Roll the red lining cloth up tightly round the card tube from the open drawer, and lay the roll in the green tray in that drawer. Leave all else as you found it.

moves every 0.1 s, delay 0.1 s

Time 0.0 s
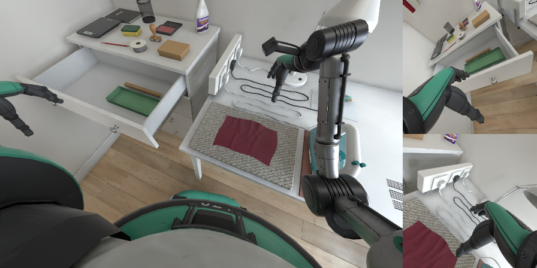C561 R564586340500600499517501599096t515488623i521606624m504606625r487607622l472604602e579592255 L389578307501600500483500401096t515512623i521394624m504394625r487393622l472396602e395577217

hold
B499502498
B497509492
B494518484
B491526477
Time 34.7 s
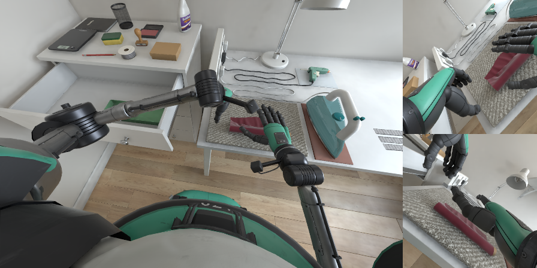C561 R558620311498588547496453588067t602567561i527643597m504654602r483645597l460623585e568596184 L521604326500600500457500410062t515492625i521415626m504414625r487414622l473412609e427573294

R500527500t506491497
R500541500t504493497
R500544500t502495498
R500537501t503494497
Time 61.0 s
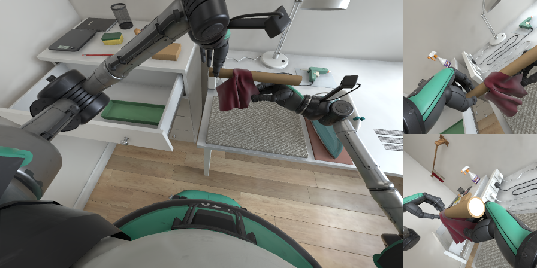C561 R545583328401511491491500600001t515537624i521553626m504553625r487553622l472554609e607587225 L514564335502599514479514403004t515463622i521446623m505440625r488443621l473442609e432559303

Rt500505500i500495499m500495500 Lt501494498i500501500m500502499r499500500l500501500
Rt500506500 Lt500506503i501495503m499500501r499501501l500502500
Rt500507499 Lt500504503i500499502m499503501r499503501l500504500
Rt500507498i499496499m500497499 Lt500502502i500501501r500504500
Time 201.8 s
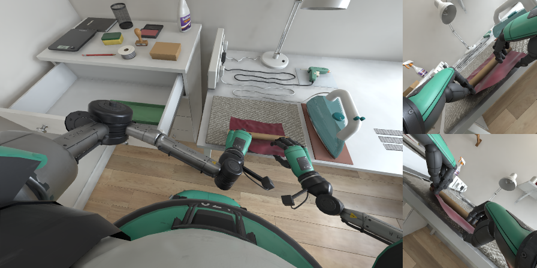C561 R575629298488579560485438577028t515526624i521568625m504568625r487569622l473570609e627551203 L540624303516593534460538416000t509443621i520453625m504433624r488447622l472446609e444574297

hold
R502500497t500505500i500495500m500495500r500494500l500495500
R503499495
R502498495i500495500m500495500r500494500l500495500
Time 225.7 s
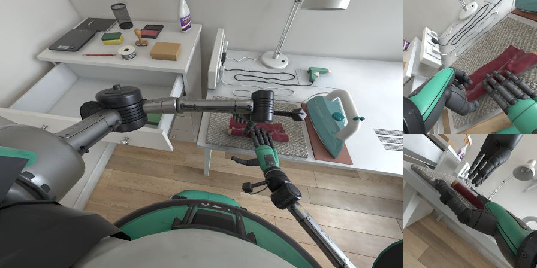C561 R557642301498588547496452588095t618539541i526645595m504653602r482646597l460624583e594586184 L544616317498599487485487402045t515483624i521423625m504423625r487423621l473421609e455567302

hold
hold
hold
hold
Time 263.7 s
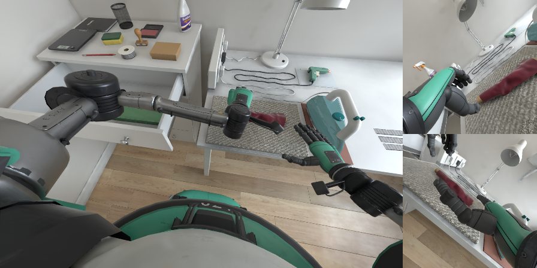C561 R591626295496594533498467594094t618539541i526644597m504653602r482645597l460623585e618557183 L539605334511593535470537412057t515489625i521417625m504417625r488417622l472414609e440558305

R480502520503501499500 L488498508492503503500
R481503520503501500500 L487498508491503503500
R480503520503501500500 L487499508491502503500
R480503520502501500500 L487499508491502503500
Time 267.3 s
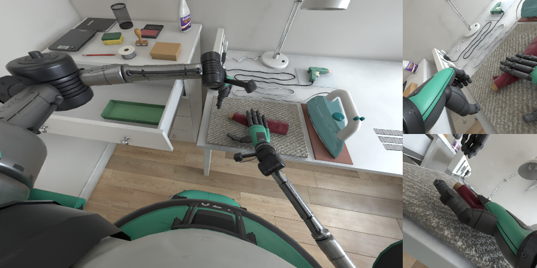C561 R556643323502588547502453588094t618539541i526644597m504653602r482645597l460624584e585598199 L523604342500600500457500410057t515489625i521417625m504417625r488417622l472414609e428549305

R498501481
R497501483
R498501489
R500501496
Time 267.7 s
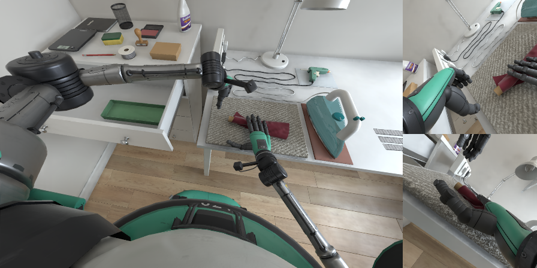C561 R555642315502588548502452588095t618539541i527645596m504653602r482645597l460624584e584596193 L523604342500600500457500410057t515489625i521417625m504417625r488417622l472414609e428549305

L500500500
hold
hold
R501497499
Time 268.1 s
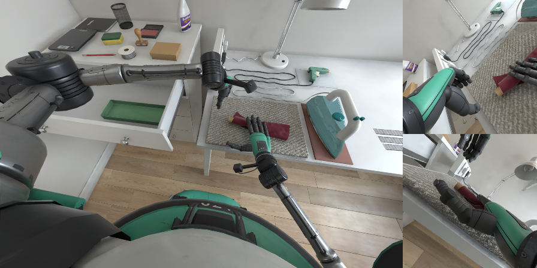C561 R555642315502588548502452588095t618539541i527645596m504653602r482645597l460624584e584596193 L523604342500600500457500410057t515489625i521417625m504417625r488417622l472414609e428549305

R501491499
R501487498
R503486497
R510486490 L504500498500499500500
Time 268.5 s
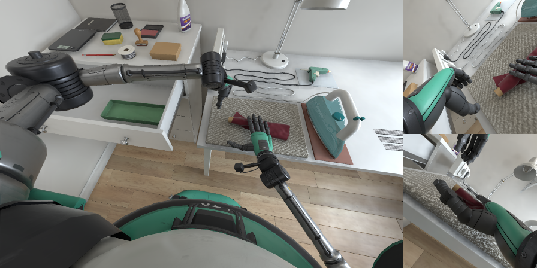C561 R555638314502588547503453588094t618539541i527644597m504653602r482645597l460623585e587594192 L523604342500600500457500410057t515489625i521417625m504417625r488417622l472414609e428549305

R519487481 L511501497500498500500
R525488475e523475477 L517501495500497500500
R528488473 L520501494500497500500
R529489474 L521502494500496500500
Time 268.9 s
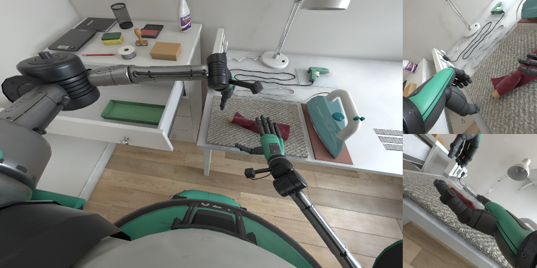C561 R564632306502588547502453588094t618539541i527644597m504653602r482645597l460623585e596584183 L529605341500600499460500408057t515489625i521417625m504417625r488417622l472414609e435550307

R529491475499499500500 L521502494500496500500
R531493478497499500500 L521502493500496500500e524500503
R532495482496498500500 L521501493500496500500
R534497484496498499500 L521501494501496500500
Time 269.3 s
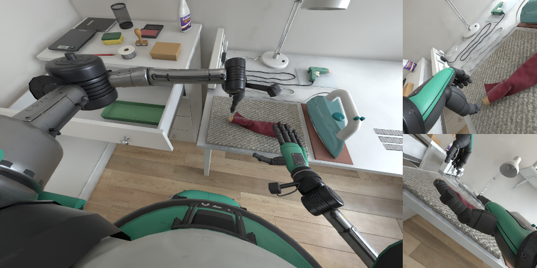C561 R577629295501589545501455589094t618539541i527644597m504653602r482645597l460623585e604569175 L538606338500600499466499406057t515489625i521417625m504417625r488417622l472414609e445551308

R534497485496498499500 L521502494501496500500
R534497485496498500500 L521502494500496500500
R534497485496498500500 L521502494500496500500
R525498489497498499500 L515501495
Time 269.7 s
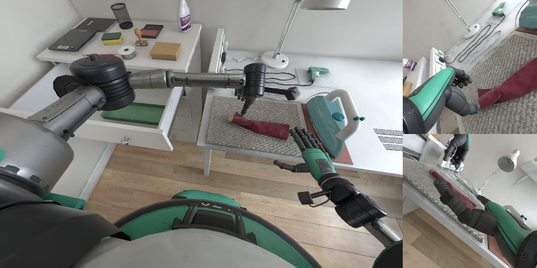C561 R592628288499592540498460592094t618539541i527644597m504653602r482645597l460623585e611555173 L547606335500600499472499404057t515489625i521417625m504417625r488417622l472414609e456553307

R511499495 L506500498500499500500
R502500499499500500500
R499500500
hold
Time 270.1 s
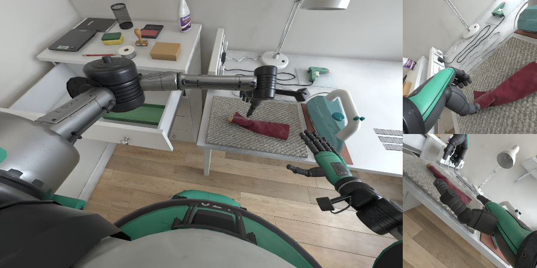C561 R596627286499593537497463593094t618539541i526644597m504653602r482645597l460623585e612552173 L550607335500600499473499404057t515489625i521417625m504417625r488417622l472414609e457553307

hold
L505501503498500500500
L511504508494499501500
L515506512492499502500
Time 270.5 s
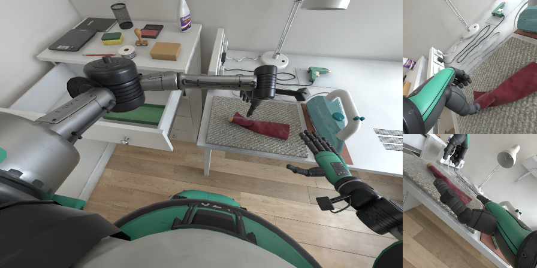C561 R596627286499593537497463593094t618539541i526644597m504653602r482645597l460623585e613552173 L551607336500600497474497404057t515489625i521417625m504417625r488417622l472414609e460553307

L516507513491499502500
L516507513491499502500
L515506512492499502500
L515506512492499502500
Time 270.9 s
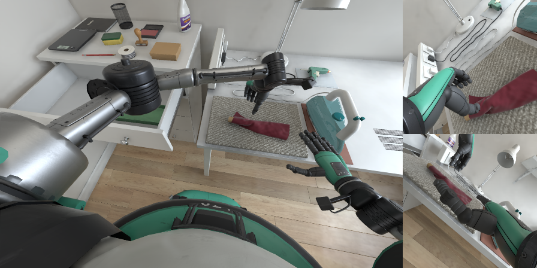C561 R596627286499593537497463593094t618539541i526644597m504653602r482645597l460623585e612552173 L558610341496598483475482405057t515489625i521417625m504417625r488417622l472414609e472553304

L516506513492499502500
L515506512492499502500
L513508509492499502500e542486479
L510505508495499501500e540481478
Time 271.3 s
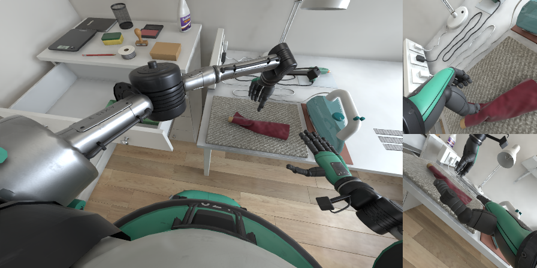C561 R596627286499593537497463593094t618539541i526644597m504653602r482645597l460623585e612552173 L565614345493595469477469408057t515489625i521417625m504417625r488417622l472414609e489549296

L505499506e523487487
L501498504e507496496
Le501500500
L499500501500500500500
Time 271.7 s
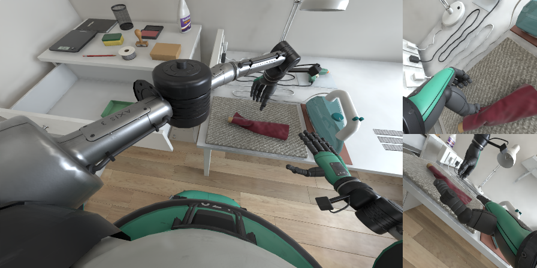C561 R596628286499593537497463593094t618539541i526644597m504653602r482645597l460623585e612552173 L567614347493594467478466409057t515489625i521417625m504417625r488417622l472414609e496546292

hold
hold
hold
L500501495505500499500i500501500m500501500r500501500
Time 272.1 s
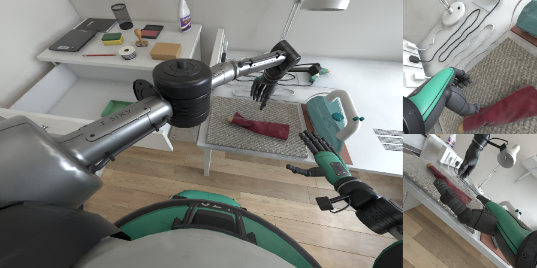C561 R596628286499593537497463593094t618539541i526644597m504653602r482645597l460623585e612552173 L567614347493594466478466409057t515489625i521417625m504417625r488417622l472414609e495546292

L499502488509501498500t500496500i500505500m500505500r500505500l500504500
L497503482511502497500
L496503479512502497500t500496500i500505500m500505500r500505500l500504500e469509515
L497504478512502497500t500496500i500504500m500504500r500504500l500504500e475513509
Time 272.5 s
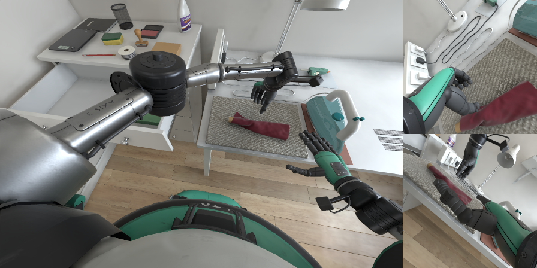C561 R596628286499593537497463593094t618539541i526644597m504653602r482645597l460623585e613552173 L566616341496598483475482405048t515486625i521422625m504422625r488422622l473419609e481549301

L498504478512501496500t500500499i500501500m500500501e480515505
L498505480511501497500t500495499i500503500m500501500e484517502
L498506482510502497500t500498500i500501500e488518499
L498509485507501498500t500496500i500502500m500502499e492520496
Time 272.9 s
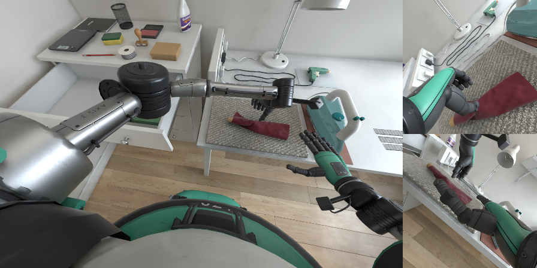C561 R596627286499593537497463593094t618539541i526644597m504653602r482645597l460623585e612552173 L565618333501600500473500404042t515482624i521425625m504424625r488424622l473422609e473556302

L498512490t499500500i500499500m500501500e496520493
L499515493e499517493
L500515497t500501500i500499500
L500515499500501500500
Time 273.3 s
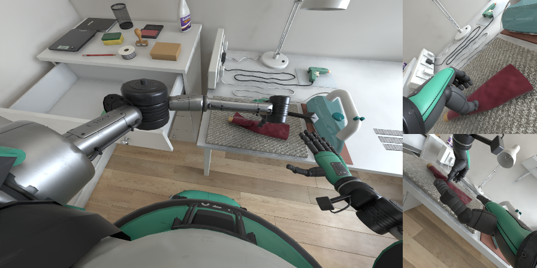C561 R596627286499593537497463593094t618539541i526644597m504653602r482645597l460623585e612552173 L564624330501600503473503404042t515481624i521425625m504425625r488424622l473422609e472563300

L500514500e501510495
L499510500e501509495
L500504499
hold
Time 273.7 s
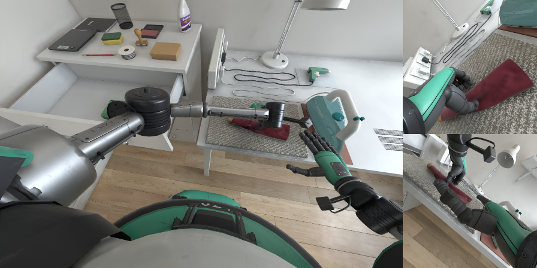C561 R596627286499593537497463593094t618539541i526644597m504653602r482645597l460623585e612552173 L564628330501600503472503404042t515482624i521425625m504425625r488424622l473422609e472566298

hold
hold
Lt500498500i500503500m500503500r500503500l500502500
L499500499t500495500i500505500m500505500r500505500l500504500
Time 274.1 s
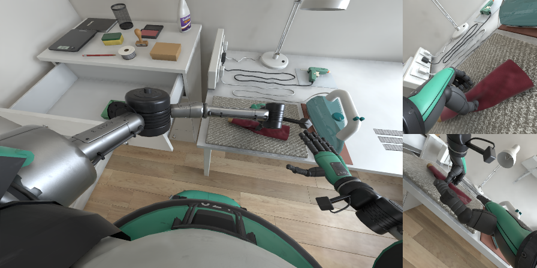C561 R596628286499593537497463593094t618539541i526644597m504653602r482645597l460623585e612552173 L564628330502600503472503404042t515482624i521425625m504425625r488425622l473422609e472566298

Li500505500m500505500r500505500l500504500
L500500499t500496500i500505500m500505500r500505500l500504500
Lt500496500i500505500m500505500r500505500l500504500
Li500505500m500505500r500505500l500505500
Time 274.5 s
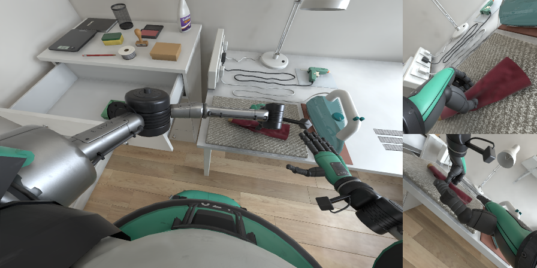C561 R596628286499593537497463593094t618539541i526644597m504653602r482645597l460623585e612552173 L564628330502600503472503404029t515476624i521432626m504432625r488432622l473427609e472566298

Lt500496500i500505500m500505500r500505500l500505500
L500499500t500496500i500506500m500505500r500506500l500505500
L500498500t500495500i500506500m500505500r500506500l500505500
L500497500t500494500i500507500m500506500r500506500l500505500
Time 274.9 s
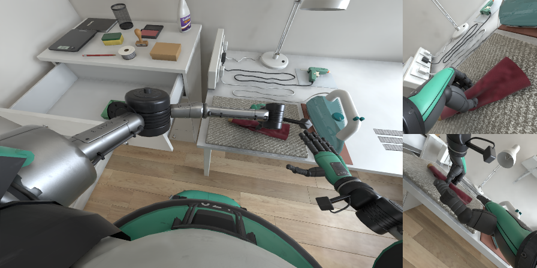C561 R596628286499593537497463593094t618539541i526644597m504653602r482645597l460623585e612552173 L564628330502600503472503404024t515476625i521436626m504437626r488438622l472434609e472566298

L500492500t500498499i500508499m500507499r500506499l500506500
L500485500i500504499m500507499r500502499l500506500
L500478501500499500500t499496499m500508499l500506500
L500474501500498500500m500507499l500506500
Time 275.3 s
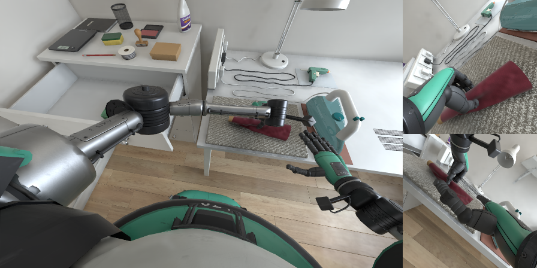C561 R596627286499593537497463593094t618539541i526644597m504653602r482645597l460623585e612552173 L564622330502600503473503404024t516480625i521439626m504441627r488442621l472441609e471564299

L500471503500497501500t499493499i500504499m500503498l500506500
L501471505500497501500t500488498i500506498m501505497
L502475511500498500500t500483497i500508498m501506497r500501500e503486505
L502481517t501481496i499509497
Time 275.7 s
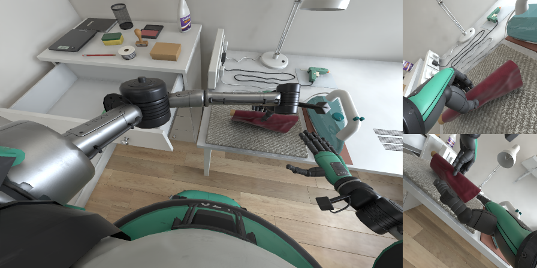C561 R596627286499593537497463593094t618539541i526644597m504653602r482645597l460623585e612552173 L565610332501600503476503403024t516480625i521440626m504441627r488442621l472447610e472559301

L503486522m500507497
L504490523i499510497l500501500
L502494515r500501500
Lt500482496
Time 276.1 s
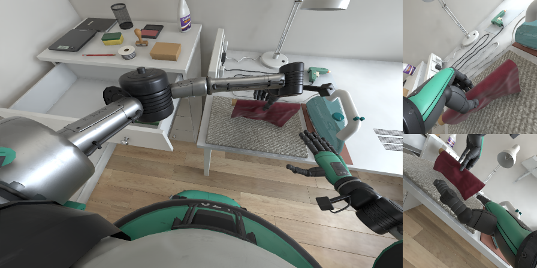C561 R596627286499593537497463593094t618539541i526644597m504653602r482645597l460623585e612552173 L566606341501600503477503403023t516479625i521439626m503441627r488442621l472448610e475556302

hold
hold
hold
hold
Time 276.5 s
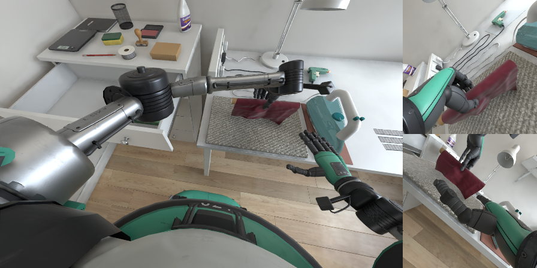C561 R596627286499593537497463593094t618539541i526644597m504653602r482645597l460623585e612552173 L566606341501600503477503403023t516479625i521440626m503441627r488443622l472448609e475556302

hold
Lm501508497
hold
hold
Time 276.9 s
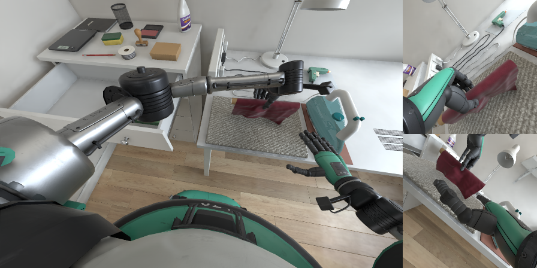C561 R596627286499593537497463593094t618539541i526644597m504653602r482645597l460623585e612552173 L566606341501600503477503403023t516479625i521440626m504441627r488442622l472448609e475556302

hold
L500499500r500501499
hold
hold
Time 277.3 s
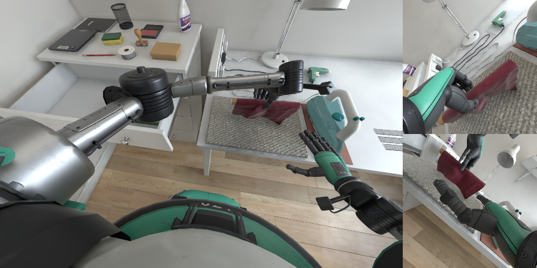C561 R596627286499593537497463593094t618539541i526644597m504653602r482645597l460623585e612552173 L566606341501600503477503403023t516479625i521440626m504441627r488443621l472448609e475556302

L500509497
L499519493
L498522489
L497519487
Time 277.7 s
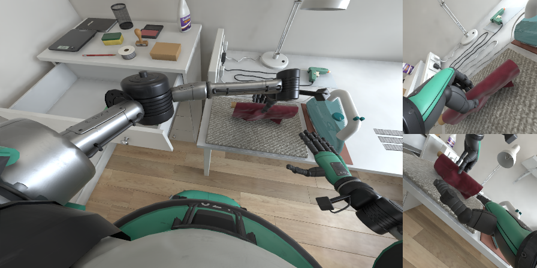C561 R596627286499593537497463593094t618539541i526644597m504653602r482645597l460623585e612552173 L566612338501600503477503403023t516479625i521440626m504441627r488443621l472448609e474559301

L497518483e497507498
L497517481
L497516481
L497515482
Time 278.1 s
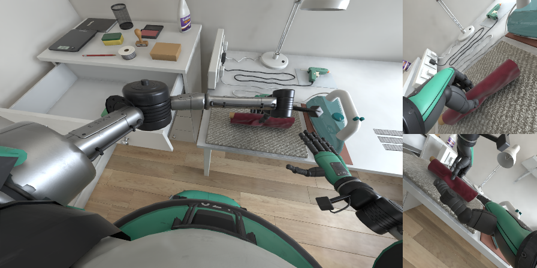C561 R596628286499593537497463593094t618539541i526644597m504653602r482645597l460623585e612552173 L564620331501600503477503403023t516479625i521440626m504441627r488443621l472448609e473563300

L497514482
L497512483
L497510484
L498508485
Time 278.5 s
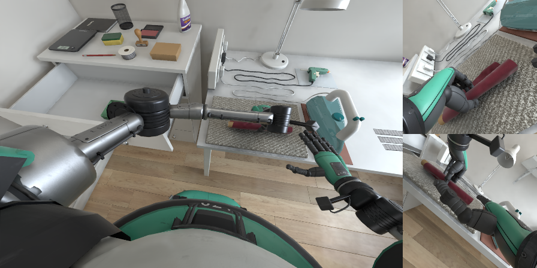C561 R596628286499593537497463593094t618539541i526644597m504653602r482645597l460623585e612552173 L563625323501600503477503403023t516479625i521440626m504441627r488443621l472448609e471567298

L499506488
L499505490
L498505492e498509496
L498505495r500500501e498511495
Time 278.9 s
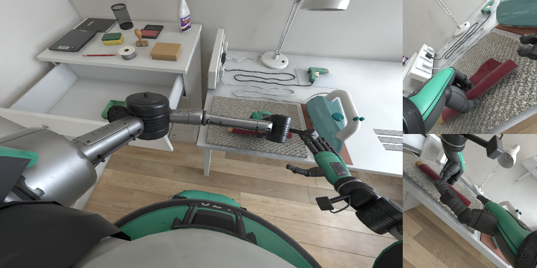C561 R596628286499593537497463593094t618539541i526644597m504653602r482645597l460623585e612552173 L563627319501600504477504403023t516479625i521440626m504441627r488443621l472448609e471569297

L499505497
hold
Lr500502499
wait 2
L500501500t500484497i500508498m500505498r500499500l499497500
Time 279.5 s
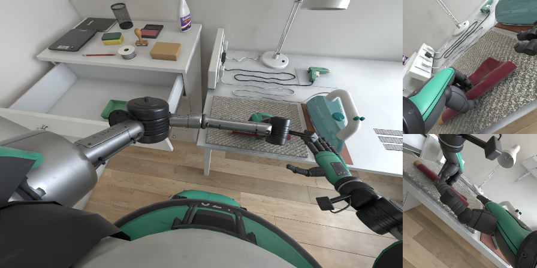C561 R596627286499593537497463593094t618539541i526644597m504653602r482645597l460623585e612552173 L562628318501600503477503403023t516479625i521440626m504441627r488443621l472448609e471571296

Lt500493498i500498499m500495498r500491501l498489501
Lt499501499i500490500m500486499r500489500l499481501
Lt499504499i500487499m500489498r500485500l500482500
Lt499507500i500487499m500488499r500488500l501488499
